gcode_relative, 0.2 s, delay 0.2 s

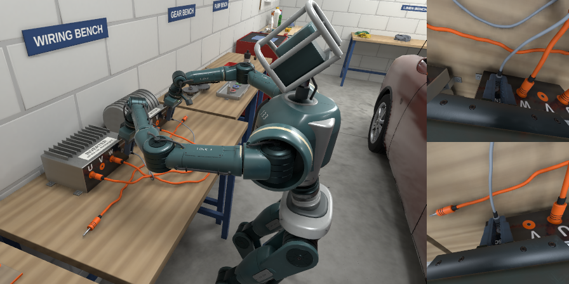R 623 -256 68, 26 0 -97, -2 100 0, 11. L 618 85 68, 26 1 -97, 1 100 1, 11. Base. Camera 3 875 685, 28 -82 -50, -93 -35 6

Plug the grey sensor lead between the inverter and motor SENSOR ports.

T1 G91 G1 X2.2 Y0.0 Z0.0 A0.0 B0.0 C0.0 S0.4
T2 G91 G1 X2.7 Y0.0 Z-0.1 A0.0 B0.0 C0.0 S0.2
